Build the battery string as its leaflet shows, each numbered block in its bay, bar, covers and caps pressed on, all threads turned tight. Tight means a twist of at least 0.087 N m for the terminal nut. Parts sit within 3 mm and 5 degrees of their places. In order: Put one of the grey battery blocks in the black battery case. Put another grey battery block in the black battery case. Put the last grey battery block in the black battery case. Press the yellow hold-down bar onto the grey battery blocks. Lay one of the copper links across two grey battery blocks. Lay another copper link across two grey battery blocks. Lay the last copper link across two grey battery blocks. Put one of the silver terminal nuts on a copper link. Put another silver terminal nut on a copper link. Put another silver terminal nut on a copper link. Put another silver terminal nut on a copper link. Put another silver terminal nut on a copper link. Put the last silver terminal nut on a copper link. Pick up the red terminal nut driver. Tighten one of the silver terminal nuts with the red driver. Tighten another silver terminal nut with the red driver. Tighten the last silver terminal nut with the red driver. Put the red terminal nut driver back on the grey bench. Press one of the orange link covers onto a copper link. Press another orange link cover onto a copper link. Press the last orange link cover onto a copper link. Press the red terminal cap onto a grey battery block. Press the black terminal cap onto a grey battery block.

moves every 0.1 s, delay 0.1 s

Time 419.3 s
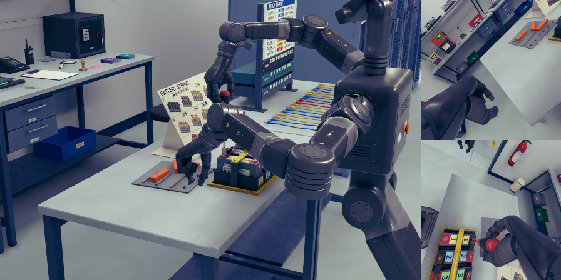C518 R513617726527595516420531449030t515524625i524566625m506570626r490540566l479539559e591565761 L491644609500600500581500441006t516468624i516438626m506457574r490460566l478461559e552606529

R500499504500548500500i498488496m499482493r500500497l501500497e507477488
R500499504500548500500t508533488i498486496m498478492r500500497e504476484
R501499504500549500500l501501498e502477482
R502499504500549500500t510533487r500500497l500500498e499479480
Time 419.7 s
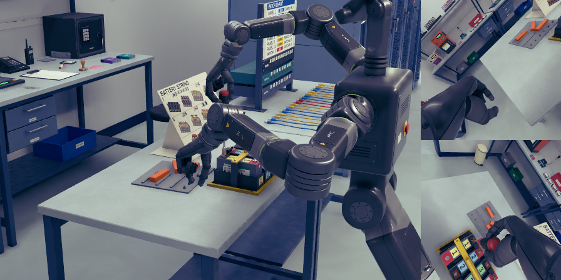C518 R513617726531595496405531510026t510527624i523564624m507572625r490540562l479540556e594556757 L491644609500600500581500441006t516468624i516438626m506457574r490460566l478461559e552606529

R503499504500546499500t513533487i498489496l500500498e496485481
R503499503501529499500t518533487m499477491r500501497l500500498e495493489
R502499502501512499500
R502499501500503499500r500501498l500501498
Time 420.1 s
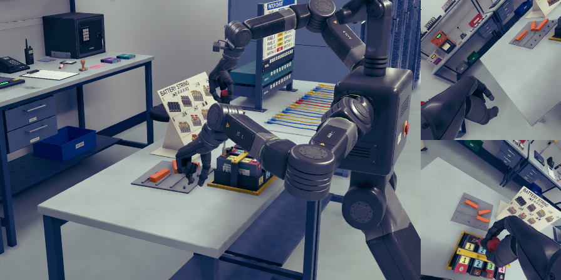C518 R513617726523595480427530561025t507527623i524563624m506572626r490540559l479540554e593550751 L491644609500600500581500441006t516468624i516438626m506457574r490460566l478461559e552606529

hold
hold
R502500501500506499500t514533486i498488495r500501499l500501499
R502500501500513499500
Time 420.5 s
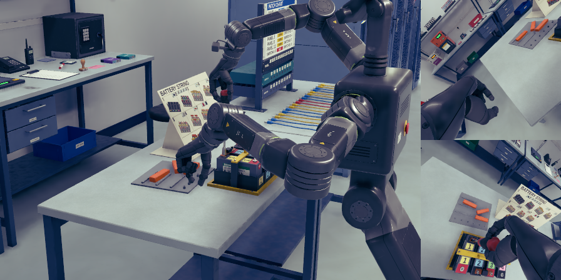C518 R513617727522595480428530563026t510527624i524564624m507572625r490541557l478541552e593550751 L491644609500600500581500441006t516468624i516438626m506457574r490460566l478461559e552606529

R502499502500520499500e494502495
R502499502499526499500t515533486i497488496r500501499
R503500502499530499500
R503499502500529499500
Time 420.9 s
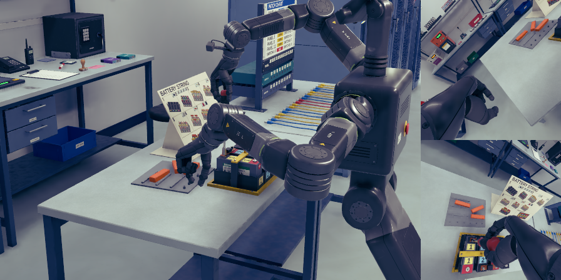C518 R513617727517595474446530579026t512527624i524564624m507572625r490542556l478542551e592550749 L491644609500600500581500441006t516468624i516438626m506457574r490460566l478461559e552606529

R502499501500518499500
hold
hold
Rt515534486i497487496r499501500
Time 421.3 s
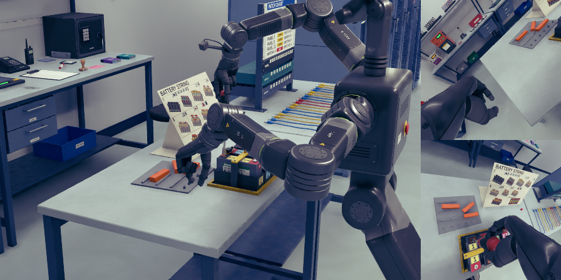C518 R513617727510595471469530590026t512527624i524564624m507572625r490542556l478542551e590549746 L491644609500600500581500441006t516468624i516438626m506457574r490460566l478461559e552606529

hold
hold
R502500501499507500500e497503501
R503500501499514500500e495505502
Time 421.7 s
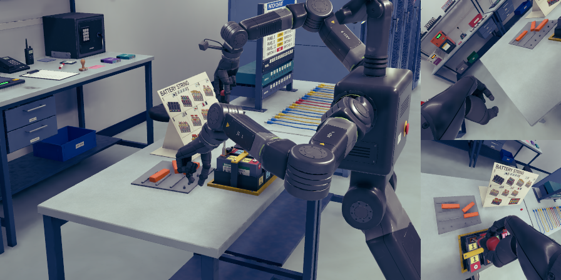C518 R513617727510595471468530590026t513527624i524564624m507572625r490543556l478542551e590549746 L491644609500600500581500441006t516468624i516438626m506457574r490460566l478461559e552606529

R503500501499521499500
R503500502499527499500t516534486m498477491
R504500501499530499500
R504499500499529499500t519535485e490506495
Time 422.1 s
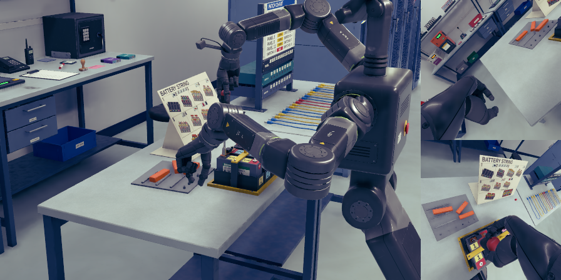C518 R513617727501595469493531595026t510527624i524563624m507572625r489543556l478542551e588550745 L491644609500600500581500441006t516468624i516438626m506457574r490460566l478461559e552606529

R503499500499519499500e492508500
hold
hold
hold
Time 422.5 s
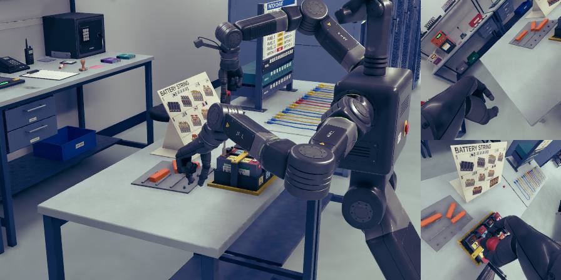C518 R513617727493595470518531593026t514526624i524564624m507571625r489543556l478542551e586551745 L491644609500600500581500441006t516468624i516438626m506457574r490460566l478461559e552606529

R502500500500499499500t513527490i497490497m499483494
R501500501500496499500t505509498i499497499m499494498
R501499501499491499500t500499500i500501500m500501500
R501500501499485500500t500499500i500501500m500502500
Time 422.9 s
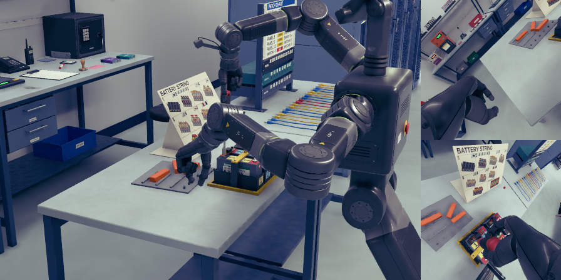C518 R513617727495595470515530594027t514526624i524564625m506571625r489543556l478542551e586551745 L491644609500600500581500441006t516468624i516438626m506457574r490460566l478461559e552606529

R500500500500468500500t500499500i500502500m500502500
R498500499501452500500t500499500i500502500m500502500e510505516
R498501499501445501500t500494500i500506500m500505500r500499501l500499501
R498501498500443501500t501495500r500500503l500500503e512512522
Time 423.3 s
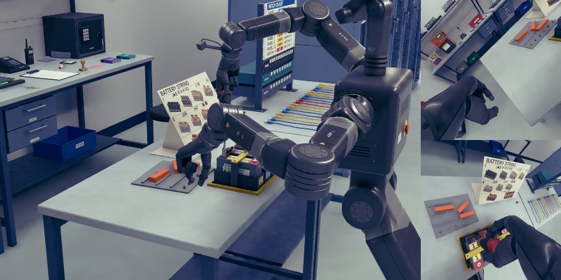C518 R513618727509595471473530591032t514524624i524567625m506574626r489543556l478542551e588553750 L491644609500600500581500441006t516468624i516438626m506457574r490460566l478461559e552606529

R499500498500442501500t501497500i499505501m500502500r500498506l501498505
R500499497501442502500t501500500m500498500r500499503l501499503e509517521
R501500497501442502500m500496500r501497504l501498504
R502500497500443502500r500499505l501499504
